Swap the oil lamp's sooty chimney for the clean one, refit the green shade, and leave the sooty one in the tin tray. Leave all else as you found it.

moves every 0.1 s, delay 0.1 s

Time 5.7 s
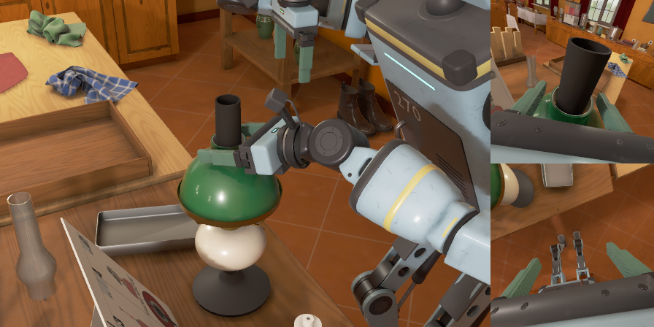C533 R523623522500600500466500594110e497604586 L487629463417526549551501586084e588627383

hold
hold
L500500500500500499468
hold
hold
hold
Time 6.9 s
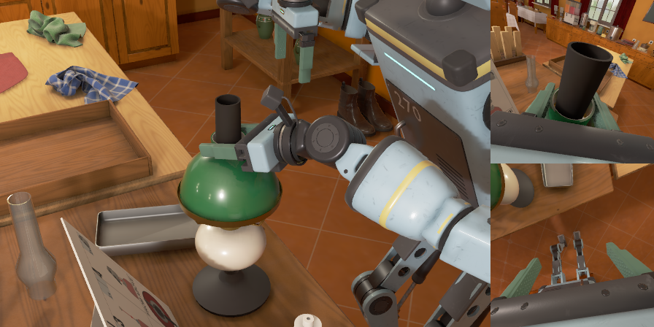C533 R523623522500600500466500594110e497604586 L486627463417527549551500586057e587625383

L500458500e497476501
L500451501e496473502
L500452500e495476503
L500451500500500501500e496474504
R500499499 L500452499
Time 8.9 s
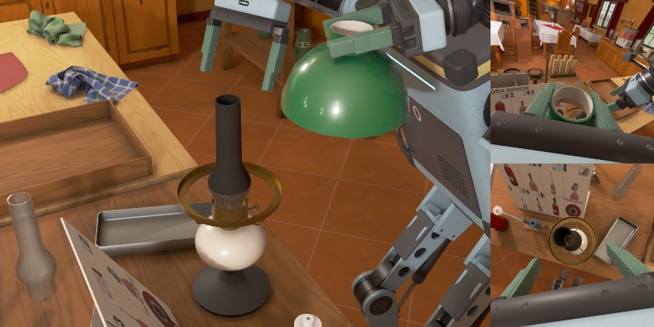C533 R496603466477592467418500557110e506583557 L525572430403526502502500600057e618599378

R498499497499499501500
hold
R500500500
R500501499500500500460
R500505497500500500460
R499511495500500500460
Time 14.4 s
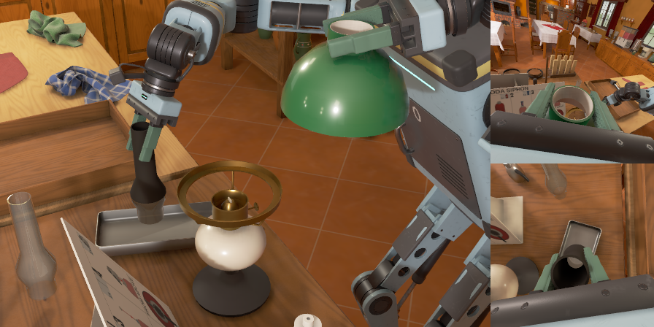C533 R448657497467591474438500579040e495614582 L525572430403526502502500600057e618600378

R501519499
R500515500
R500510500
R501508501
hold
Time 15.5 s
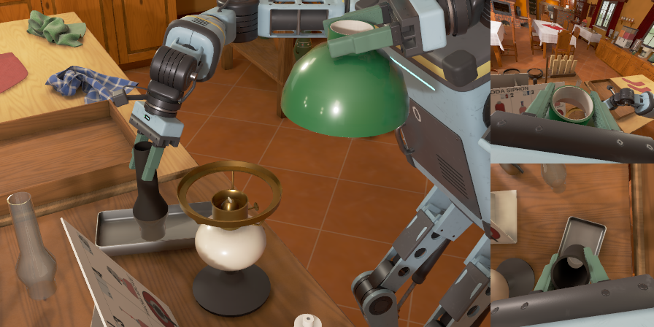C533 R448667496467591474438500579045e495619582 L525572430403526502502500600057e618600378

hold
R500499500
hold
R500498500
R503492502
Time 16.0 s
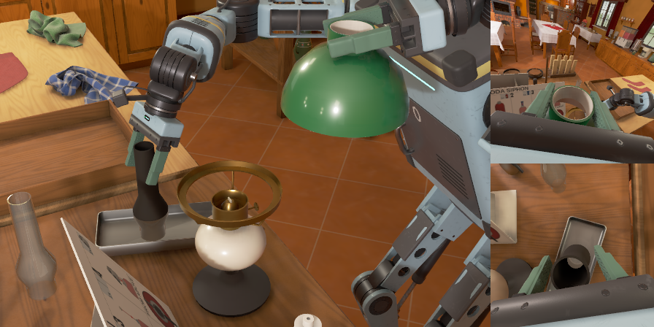C533 R448667496467591474438500579072e495619582 L525572430403526502502500600057e618600378

R506483505
R511469509
R514459512
R513454511
R510455508
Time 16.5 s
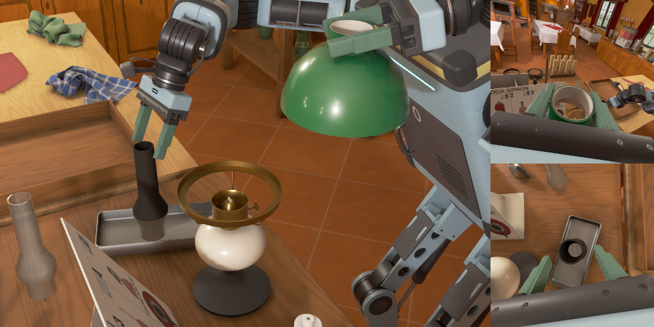C533 R453652500466591474438500579072e496613587 L525572430403526502502500600057e618600378

R505464504
R501475501
R500488500
hold
R500500500
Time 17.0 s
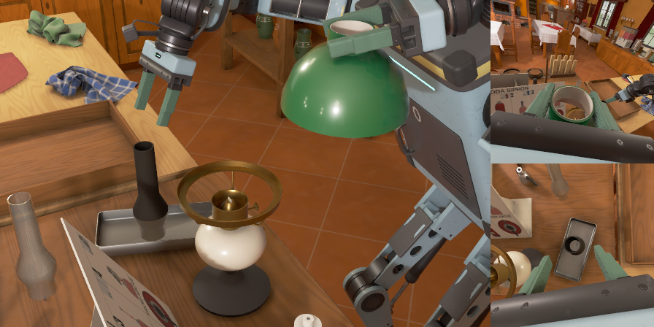C533 R455638502467591474438500579072e497606588 L525572430403526502502500600057e618600378

hold
B501500501
B505498509
B512493524
B521489542
B528486555
B533484564
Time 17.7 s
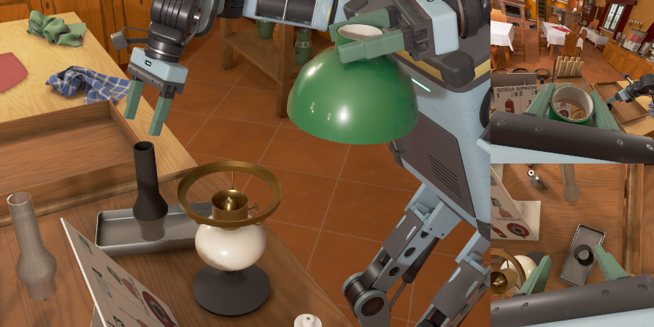C533 R451638489469591471431500573072e488606581 L527572424404526493493500600057e622600380

B535483568
B534484565
B530486558
B523489547
B515492531
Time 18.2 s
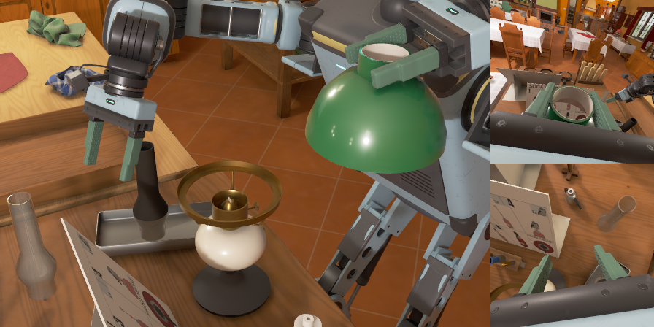C533 R443638453477591465416500555072e458606550 L533572407408526471470500595057e637600387

B507496514
hold
hold
hold
hold
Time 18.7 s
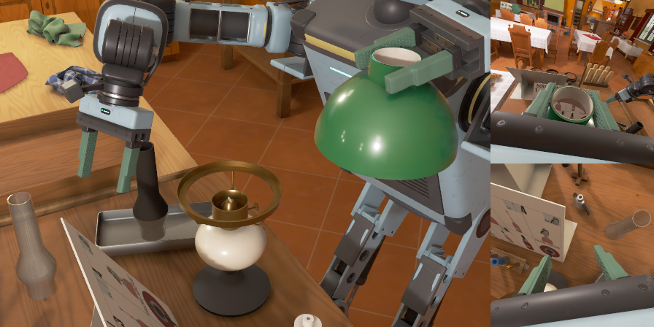C533 R444638447478591464414500552072e452606542 L535572405409526467466500594057e640600389

hold
R492502503501503499500
R482504507501506499500
R469508511502509498500
R459511515503513497500
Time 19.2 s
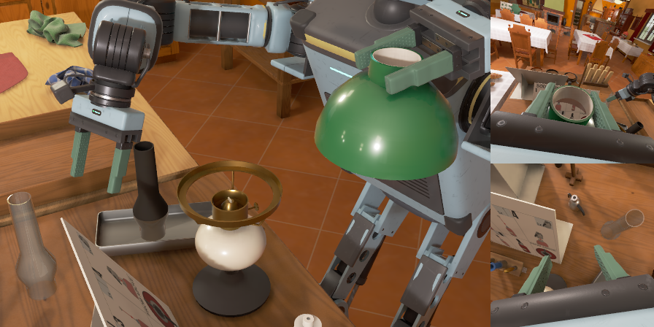C533 R436640449477592467419500558072e452606543 L535572405409526467466500594057e640600389

R453512517503515497500
R452512518503515498500
R453512518503515498500
R457512516503515498500
R468512512503511498500
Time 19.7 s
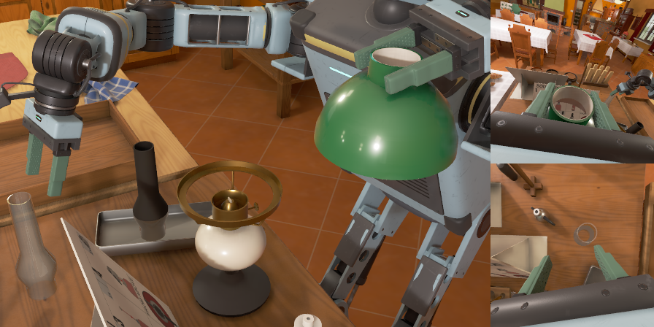C533 R413646458475594478436501577072e452608542 L535572405409526467466500594057e640600389

R479510508502507499500
R490505504
R497501501
hold
hold
R500505498500500500490
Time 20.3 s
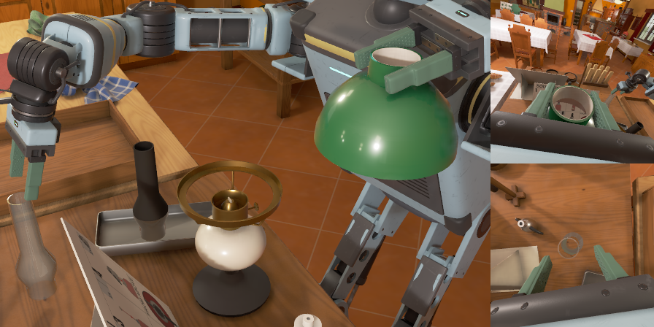C533 R405649460475595483443500582072e453610538 L535572405409526467466500594057e640600389

R498511497
R496521495
R494528494
R494532493
R493530494
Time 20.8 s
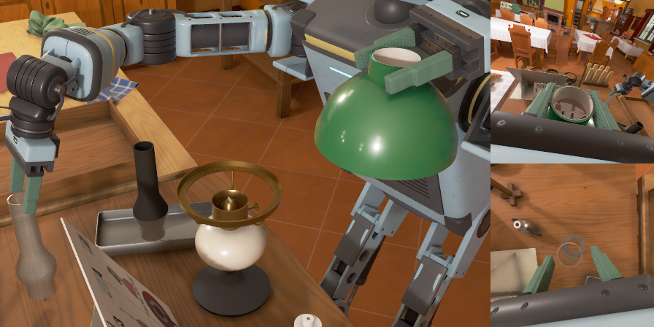C533 R404657458475595483443500582062e453614536 L535572405409526467466500594057e640600389

R494523496
R496515497
R499506498
R500502500
hold
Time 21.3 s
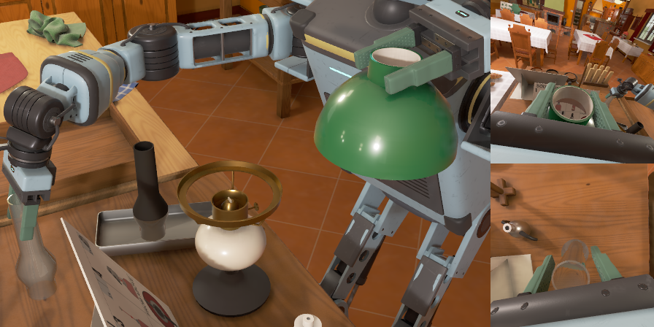C533 R401668456475595483443500582062e454619532 L535572405409526467466500594057e640600389

hold
R500500500500500500473
hold
hold
hold
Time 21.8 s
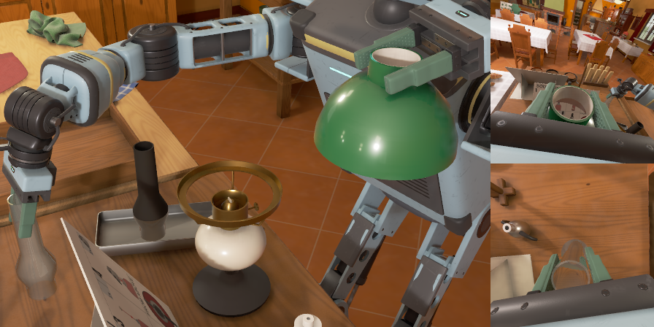C533 R401668456475595483443500582039e454619532 L535572405409526467466500594057e640600389

R500498500
R500491500
R500481500500500500495
R500467500
R500455500
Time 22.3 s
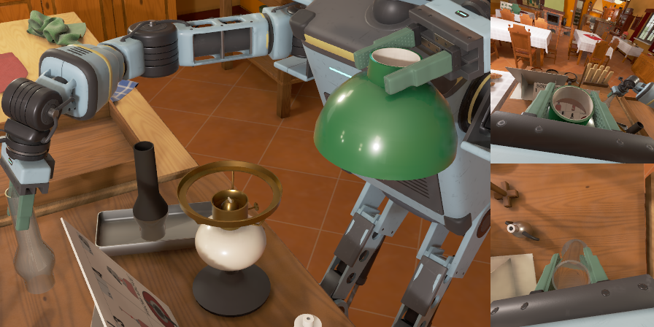C533 R401663456475595483443500582038e454617532 L535572405409526467466500594057e640600389

R500447500
R501446500
R506447500500498500500
R513449499500496500500
R523453500500494500500
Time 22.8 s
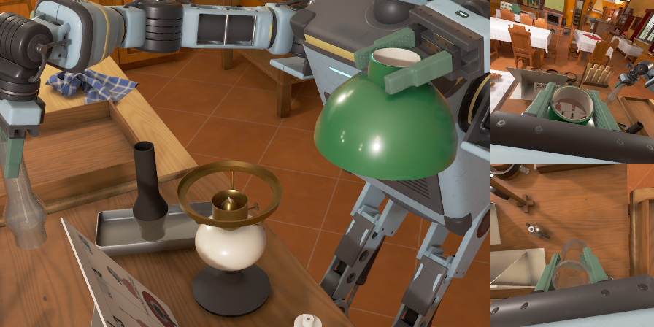C533 R403635456475595482441500581038e457604529 L535572405409526467466500594057e640600389

R532459499500491500500
R540465500500488500500
R546472499500487499500
R549477499500486499500
R551480499500485499500
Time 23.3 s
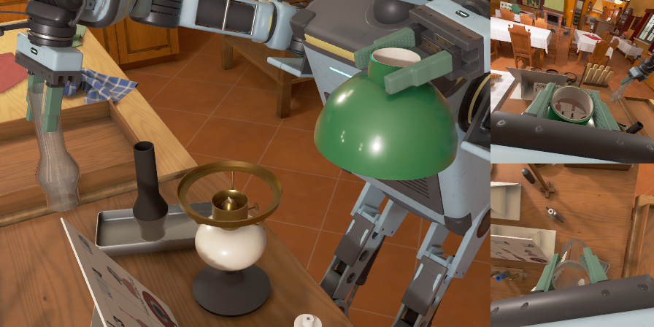C533 R423615456479595478426500568038e457594535 L535572405409526467466500594057e640600389

R552482500500484499500
R553482499500484499500
R552481499500485500500
R552481499500484500500e505487502
R552482500500484499500e505489500
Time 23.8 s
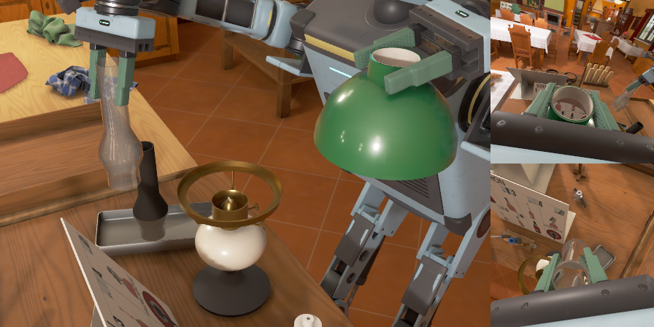C533 R451605456486595473410499544038e457590539 L535572405409526467466500594057e640600389

R553482500500485499500e506490496
R553481499500485499500
R552484499500484499500
R552494500500485499500
R549507500500486500500
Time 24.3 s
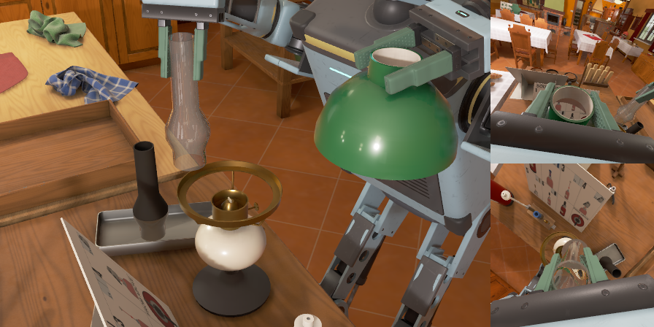C533 R480596456495595470401500516038e461584536 L535572405409526467466500594057e640600389

R536526500500490500500
R520540500500494499500
R507538500500497499500e491517504
R501526501e494511504
R500512501
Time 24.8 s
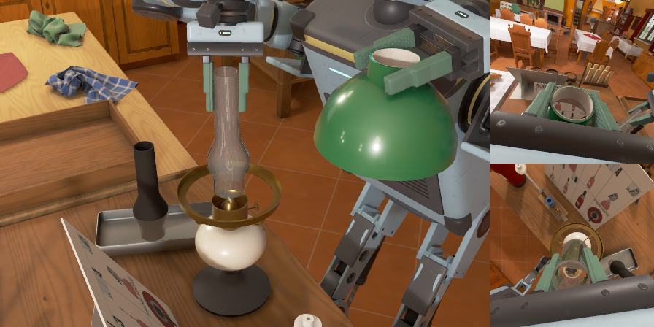C533 R493611456499595469400500503038e459590534 L534572405409526467466500594057e640600389

R501504500
hold
R500500500
R500501500
R500505501
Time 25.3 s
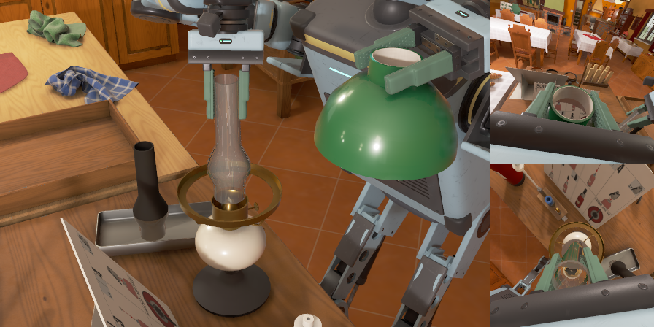C533 R493613456499595470400500503038e458591535 L535572405409526467466500594057e640600389

R500511502
R499515502
R499516501
R500513500
R500509500
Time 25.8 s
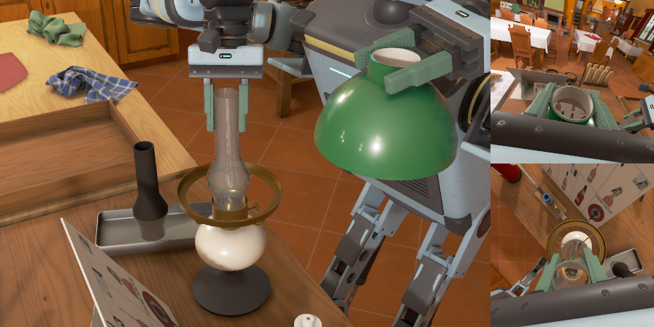C533 R493620457499595470400500503038e457595536 L535572405409526467466500594057e640600389

R500504500
R500501500
hold
hold
R500500500500500500534
hold
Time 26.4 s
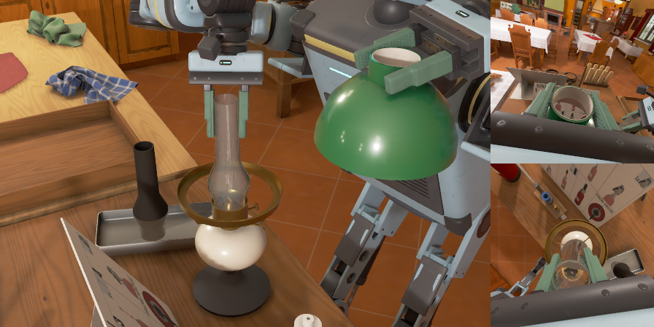C533 R493622456499595470400500503039e456596536 L535572405409526467466500594057e640600389

hold
hold
hold
hold
R500495502 L497500504500502500500
